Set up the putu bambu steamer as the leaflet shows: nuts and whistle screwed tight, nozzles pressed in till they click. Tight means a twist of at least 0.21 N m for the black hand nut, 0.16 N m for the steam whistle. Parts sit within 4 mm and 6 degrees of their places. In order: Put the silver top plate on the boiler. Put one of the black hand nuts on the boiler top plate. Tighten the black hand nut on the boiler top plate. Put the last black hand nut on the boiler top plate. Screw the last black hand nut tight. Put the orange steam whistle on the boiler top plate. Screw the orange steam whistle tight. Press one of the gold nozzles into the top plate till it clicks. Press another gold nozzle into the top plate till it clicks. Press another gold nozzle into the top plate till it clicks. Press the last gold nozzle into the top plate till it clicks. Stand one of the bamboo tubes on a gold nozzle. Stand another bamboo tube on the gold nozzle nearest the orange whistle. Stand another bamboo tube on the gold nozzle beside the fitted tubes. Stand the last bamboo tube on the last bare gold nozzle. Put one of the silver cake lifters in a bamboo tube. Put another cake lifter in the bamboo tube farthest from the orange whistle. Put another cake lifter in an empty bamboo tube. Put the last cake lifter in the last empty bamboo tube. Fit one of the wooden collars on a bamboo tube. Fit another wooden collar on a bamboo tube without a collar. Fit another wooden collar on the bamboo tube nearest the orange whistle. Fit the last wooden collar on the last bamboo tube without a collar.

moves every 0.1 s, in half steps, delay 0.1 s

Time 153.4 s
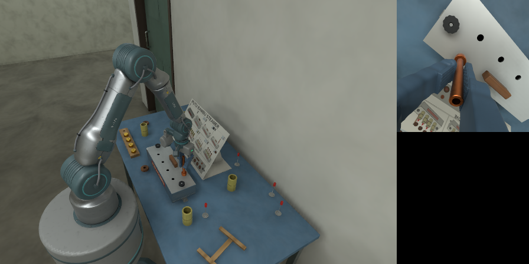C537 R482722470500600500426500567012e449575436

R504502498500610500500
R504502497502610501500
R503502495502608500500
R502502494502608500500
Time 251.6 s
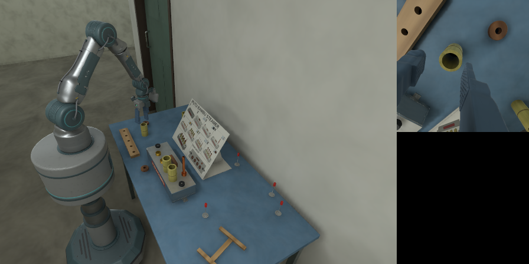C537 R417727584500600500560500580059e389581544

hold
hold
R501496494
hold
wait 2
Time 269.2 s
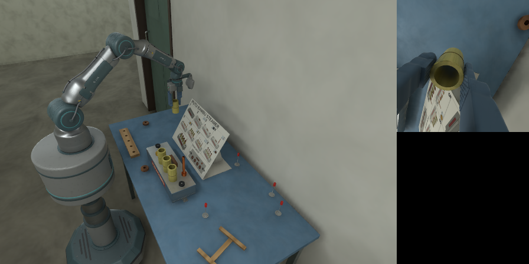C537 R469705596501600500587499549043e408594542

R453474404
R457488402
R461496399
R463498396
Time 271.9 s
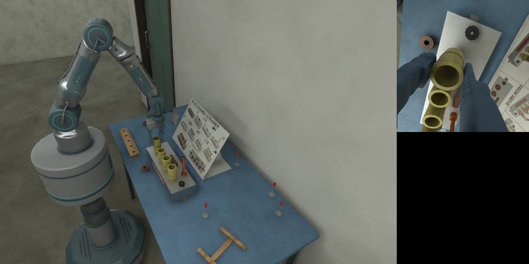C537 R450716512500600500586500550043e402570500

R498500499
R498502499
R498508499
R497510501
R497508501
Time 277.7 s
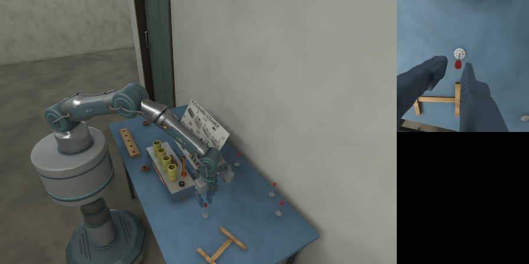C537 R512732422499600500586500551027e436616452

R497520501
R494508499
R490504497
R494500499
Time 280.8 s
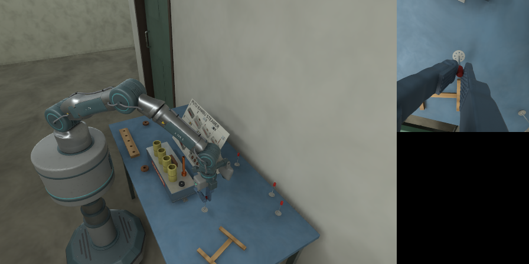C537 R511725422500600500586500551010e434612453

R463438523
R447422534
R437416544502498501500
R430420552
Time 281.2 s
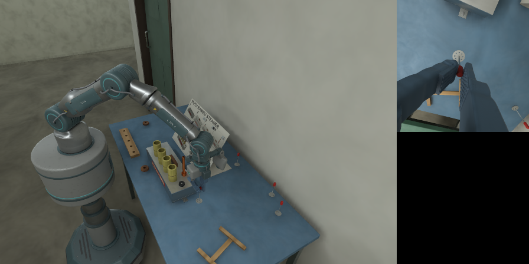C537 R503712427501600499586500551010e428599456

R429424556
R430426558
R431426561
R433428565
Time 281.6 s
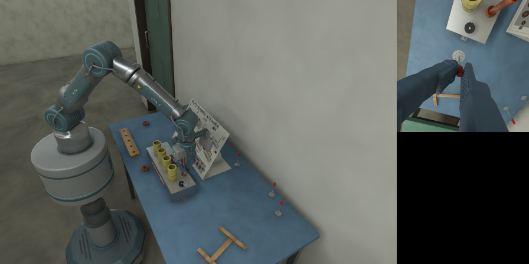C537 R488697439501600500586500552010e414581464

R433438572
R434450579502498501500
R433470588
R435486594
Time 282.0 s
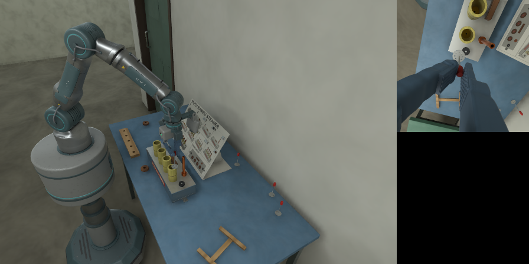C537 R475685454501600500585499552010e399568473

R439496599
R444498602
R449504602502498501500
R454510601
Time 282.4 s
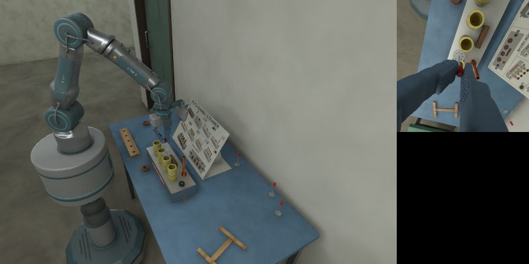C537 R463684475501600499585500553010e388562482

R465524591
R472536575
R483534550
R492524528
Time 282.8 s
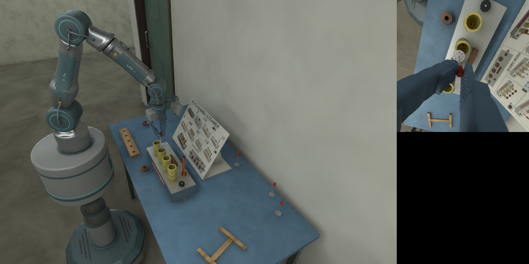C537 R456690493500600499585500553010e385560488

R495510511
hold
hold
hold
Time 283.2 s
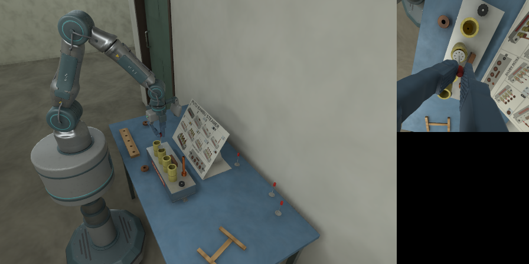C537 R455693495500600500585500553010e387561490

hold
R497498501
R497500501
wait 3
R497500498501500498500
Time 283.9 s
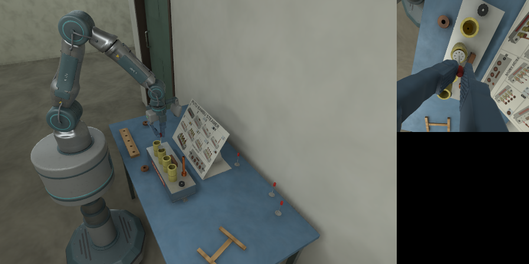C537 R455693495500600500585500553010e387561490

R497504498502500497500
R495510497505500496500
R494512494506500494500
R494510494506500494500
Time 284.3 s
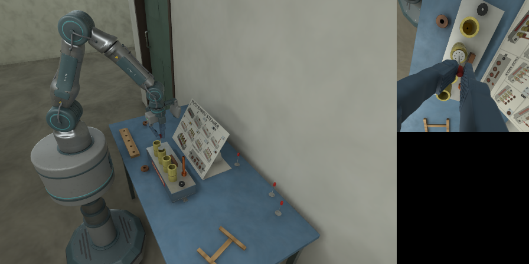C537 R455695494502600503585497553010e387561489

R497506498
R497506501501500498500
R497510501
R497518501
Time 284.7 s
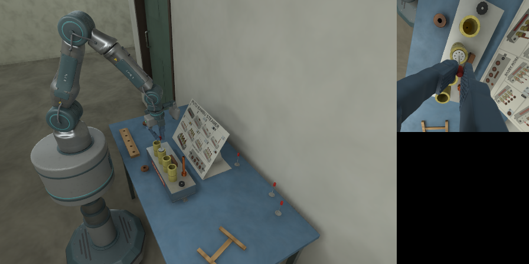C537 R455697494505600505584493553010e388561488

R497528501
R497540501
R497548501
R497548501
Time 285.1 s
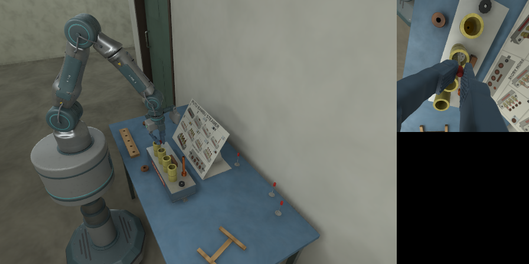C537 R455705494504600505585494553010e393564488

R497544501
R497532501
R497520501
R497508501
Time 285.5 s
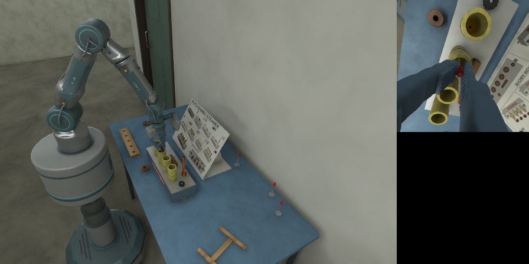C537 R455714494504600505584494553010e401568489

hold
hold
R497500501500500500511
hold
hold
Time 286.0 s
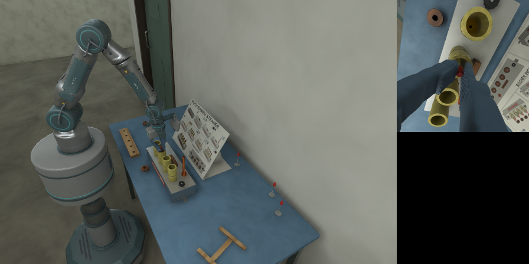C537 R455714494505600505584493553010e402568489

hold
hold
hold
R497494501
R501490503
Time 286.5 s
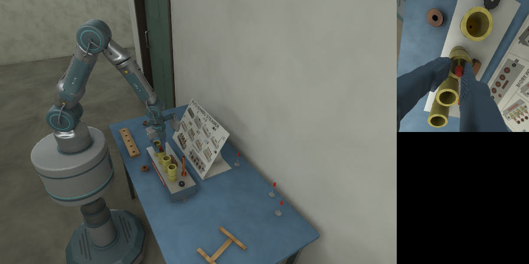C537 R455715494505600505585493553021e402569489

R501482503499500502505
R499476502496500502500
R497462501495500504500
R496444500494500506500
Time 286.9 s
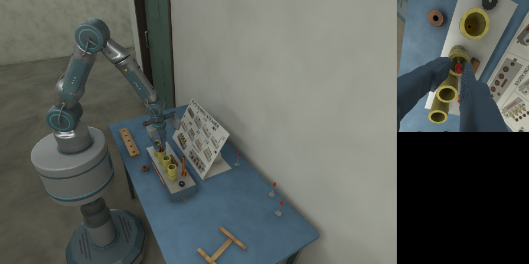C537 R455712494504600504585495553024e400567489

R496444500494500506500
R497460501
R497478501
R497490501
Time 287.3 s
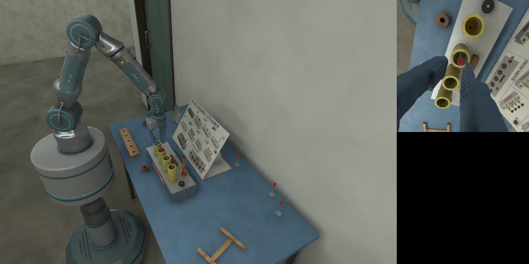C537 R455702494500600500585499553026e393564490

R497496501
hold
hold
hold
R497500501e511498502
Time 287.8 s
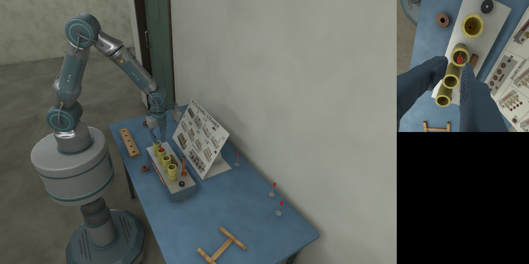C537 R455701494500600500585500553026e393564490

Re518492502
Re525486502
Re528484504
Re531482503
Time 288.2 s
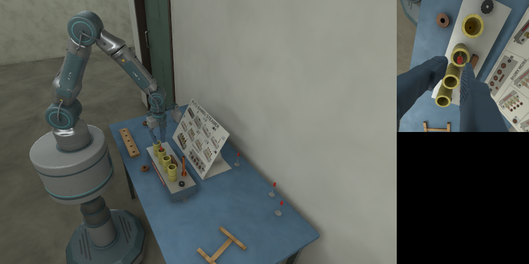C537 R455701494500600500585500553026e395562490

Re534480502
Re533480504
Re531484503
R497496501e527486503
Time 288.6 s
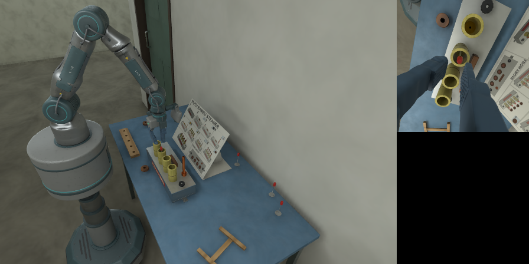C537 R455701494500600500585500553026e402557490

Re522488502
hold
Re511498502
hold
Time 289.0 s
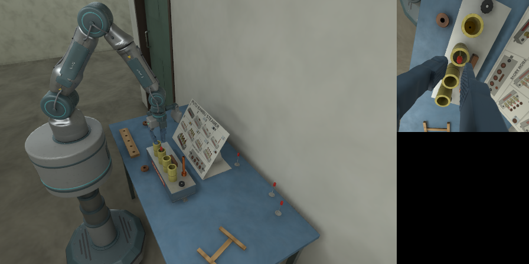C537 R455701494500600500585500553026e406554490

hold
hold
hold
hold
B501496500
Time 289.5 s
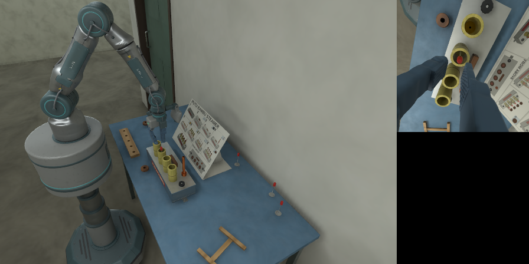C537 R455701494500600500585500553026e406554490

B502490500
R499498497 B504482500
B506474500
B507466501
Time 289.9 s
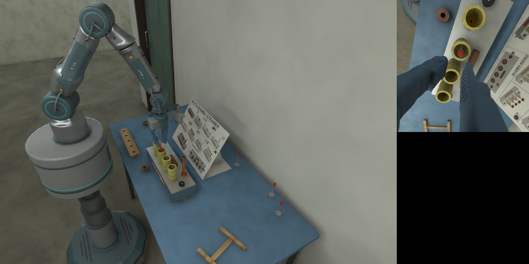C537 R458701490500600500585500553026e409554487

B508459501
B510453500
B511447500
B512442501
